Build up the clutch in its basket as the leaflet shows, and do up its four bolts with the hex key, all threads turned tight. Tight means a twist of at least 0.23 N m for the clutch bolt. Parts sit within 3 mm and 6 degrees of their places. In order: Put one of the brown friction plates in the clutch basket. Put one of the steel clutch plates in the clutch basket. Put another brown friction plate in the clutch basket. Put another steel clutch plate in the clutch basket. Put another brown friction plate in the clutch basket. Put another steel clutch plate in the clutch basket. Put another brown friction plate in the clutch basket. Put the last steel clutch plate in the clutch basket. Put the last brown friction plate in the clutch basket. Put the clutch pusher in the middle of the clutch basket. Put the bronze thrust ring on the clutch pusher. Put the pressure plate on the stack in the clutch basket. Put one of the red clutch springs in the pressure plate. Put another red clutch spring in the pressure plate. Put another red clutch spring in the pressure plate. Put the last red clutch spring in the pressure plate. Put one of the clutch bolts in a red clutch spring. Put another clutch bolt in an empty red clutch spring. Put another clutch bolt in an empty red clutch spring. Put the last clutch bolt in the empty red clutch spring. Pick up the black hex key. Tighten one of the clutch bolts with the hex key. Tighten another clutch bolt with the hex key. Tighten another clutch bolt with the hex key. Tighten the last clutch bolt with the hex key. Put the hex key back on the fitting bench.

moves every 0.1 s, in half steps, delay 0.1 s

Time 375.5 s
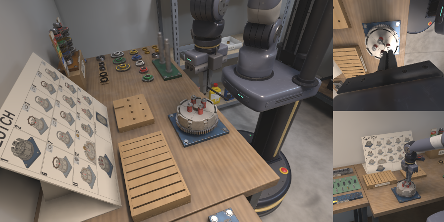C539 R526579373500600500572500570004e574473425

R500500500501380502500
R501500502500380500500
R501502502500380500500
R501502502500380500500
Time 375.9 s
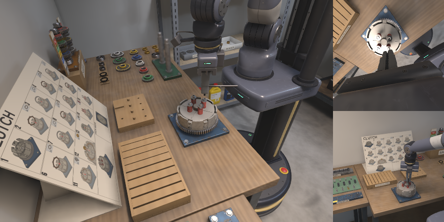C539 R526580373500600500490500599004e574474425

R501500502500380500500
R499500503500380500500
R499502503500380500500
R501502502501380502500
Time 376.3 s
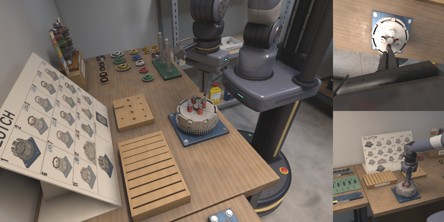C539 R526580373501600500416501554004e573474424

R501502502499380503500
R501500502498380501500
R499500503500378500500
R498500501501378502500
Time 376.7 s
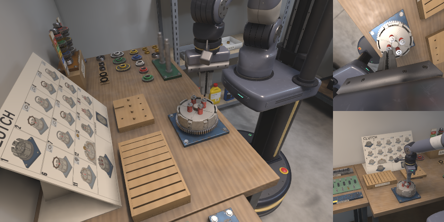C539 R526581373500600499405500468004e573474424

R498502501501382502500
R501502502500382500500
R501504502500380500500
R501506502499388503500
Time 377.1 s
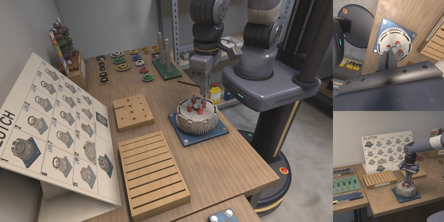C539 R526581373501600500466500406004e573474424

R501510502498430501500
R501510502500476500500
R499506503500496500500
hold
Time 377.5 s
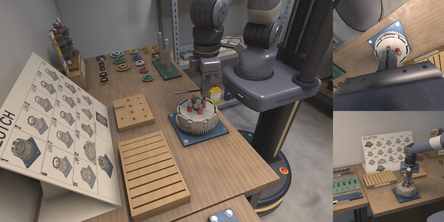C539 R526583373500600500508500400004e572474423

hold
hold
R501500502500548500500
R501502502500598500500
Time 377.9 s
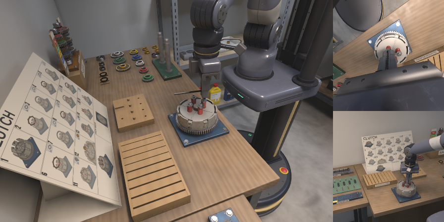C539 R526583373500600500495500400004e572474423

R500502500499618498500
R500502500499618498500
R500502500499618498500
R500502500499618498500
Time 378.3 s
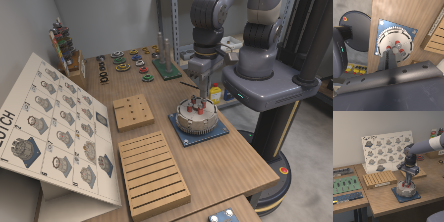C539 R526584373500600500420500440004e572474423

R500502500499620498500
R500502500499618498500
R500502500499618498500
R500502500499620498500
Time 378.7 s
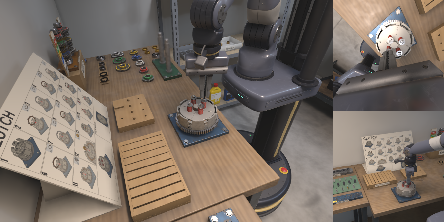C539 R526584373500600500403500524004e572474423

R500502500499618498500
R500502500500618500500
R501502502500618500500
R501502502497620499500
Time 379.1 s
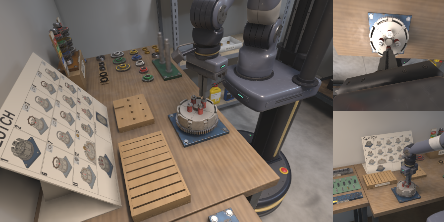C539 R526584373500600501457499590004e572474423

R501502502497620499500
R501502502499618498500
R501502502499618498500
R501502502499618498500
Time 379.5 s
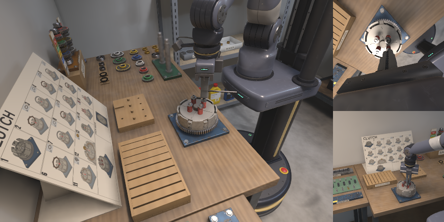C539 R526584373500600500543500590004e572474423

R501502502499620498500
R501502502500618500500
R501502502500618500500
R501502502499620498500
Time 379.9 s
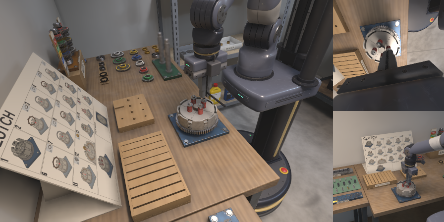C539 R526584373500600500597500525004e572474423

R501502502499620498500
R501502502500610500500
R500502500500568500500
R500502500500526500500
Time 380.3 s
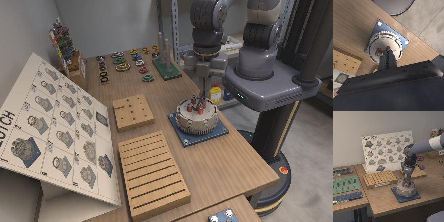C539 R526584373500600500588500453004e572474423

hold
hold
R501482502498458501500
R501466502498416501500
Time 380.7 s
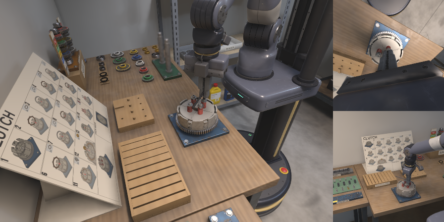C539 R526583373500600500592500461004e573474424

R501472502500394500500
R500492500502386499500
R500502500500382500500
R499502503500380500500
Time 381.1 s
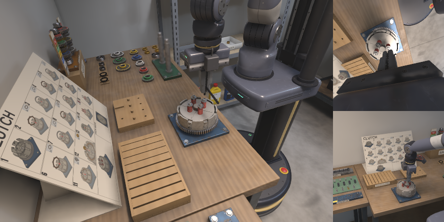C539 R526579373500600500591500542004e574474425

R499500503501380502500
R501500502501380502500
R501502502500380500500
R499502503500380500500
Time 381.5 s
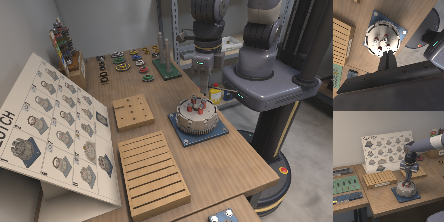C539 R526580373500600500523500597004e574474425

R499502503500380500500
R501502502500380500500
R501500502500378500500
R501500502500380500500
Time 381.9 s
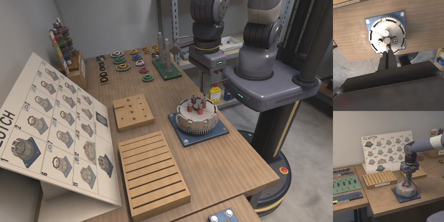C539 R526580373500600500438500579004e574474425

R501500502501380502500
R498502501501380502500
R498502501500380500500
R499502503500380500500
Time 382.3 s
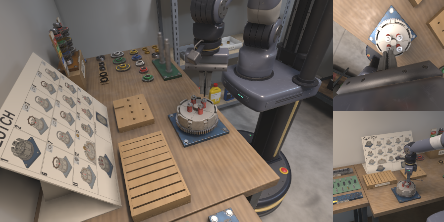C539 R526581373500600500400500501004e573474424

R501500502498378501500
R501500502498378501500
R501500502501380502500
R501502502501382502500
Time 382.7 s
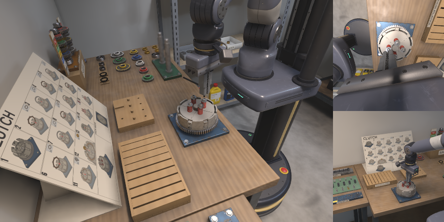C539 R526581373500600500437500422004e573474424

R501504502500380500500
R499506503500388500500
R499510503498428501500
R501512502
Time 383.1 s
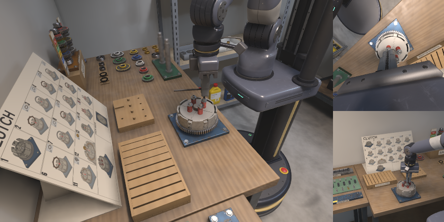C539 R526583373500600500507500400004e573474424

R501508502500496500500
hold
hold
R501500502500550500500
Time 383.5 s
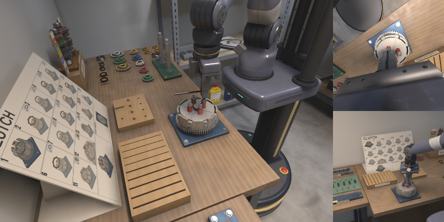C539 R526584373500600500509500400004e572474423

R500500500500598500500
R500500500500618500500
R500500500499620498500
R500500500497618499500
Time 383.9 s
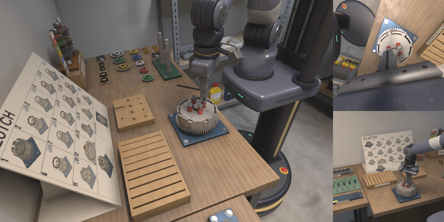C539 R526584373500600500435500424004e572474423

R500500500497618499500
R500500500499618498500
R500500500499618498500
R500500500499618498500
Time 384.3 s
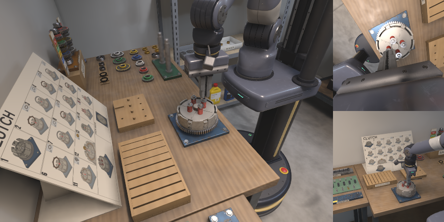C539 R526584373500600500400500502004e572474423

R500500500499620498500
R500500500499618498500
R500500500500616500500
R501500502498618501500
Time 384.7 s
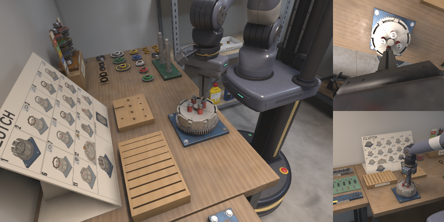C539 R526584373500600501438500579004e572474423

R501500502497620499500
R499500503497618499500
R501500502499618498500
R501500502499618498500
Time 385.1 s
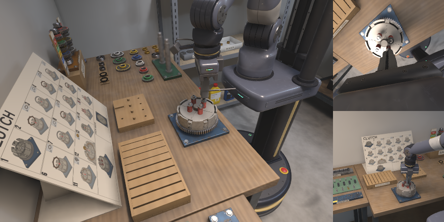C539 R526584373500600500522500598004e572474423

R501500502499618498500
R501500502500620500500
R501500502500618500500
R501500502499618498500
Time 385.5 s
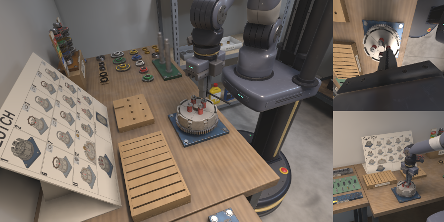C539 R526584373500600500589500545004e572474423

R501500502497618499500
R501500502500618500500
R501500502500610500500
R501500502500570500500
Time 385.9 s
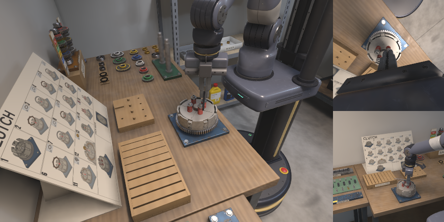C539 R526584373500600500592500462004e572474423

R501500502500526500500
hold
hold
R501482502500460500500
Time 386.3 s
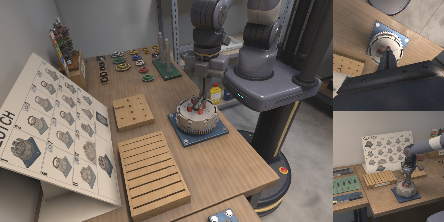C539 R526584373500600500587500451004e572474423

R501466502500418500500
R501472502500394500500
R500492500500386500500
R498500501500380500500
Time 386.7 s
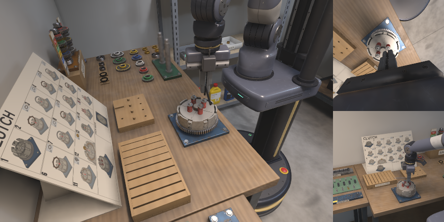C539 R526579373500600500598500521004e574473425

R499500503500380500500
R501500502500380500500
R501502502500380500500
R501502502500380500500
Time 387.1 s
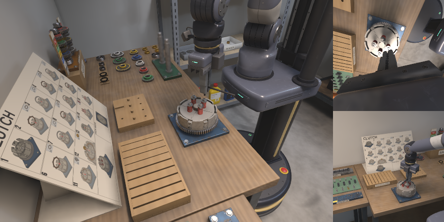C539 R526580373500600500544500590004e574474425

R499502503500380500500
R498502501500378500500
R500500500500378500500
R501500502499380503500
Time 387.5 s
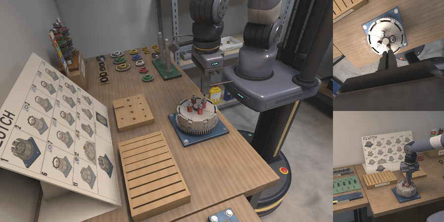C539 R526580373501600500457500590004e573474424

R501500502499380503500
R499502503500382500500
R499502503500380500500
R501502502501378502500
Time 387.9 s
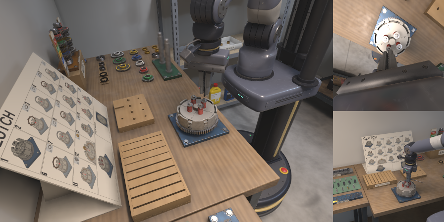C539 R526581373500600500403501523004e573474424

R501500502501378502500
R501500502500380500500
R499500503500382500500
R499502503501380502500
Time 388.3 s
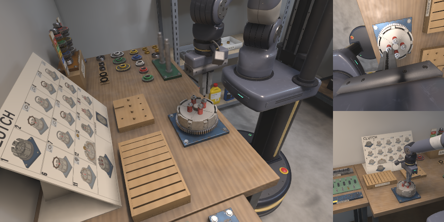C539 R526581373500600500421500439004e573474424

R500502500499378503500
R500504500498380501500
R501506502500388500500
R499510503500430500500
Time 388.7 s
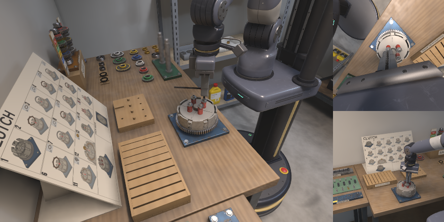C539 R526582373500600500497500400004e573474424

R501512502500474500500
R501508502
hold
hold
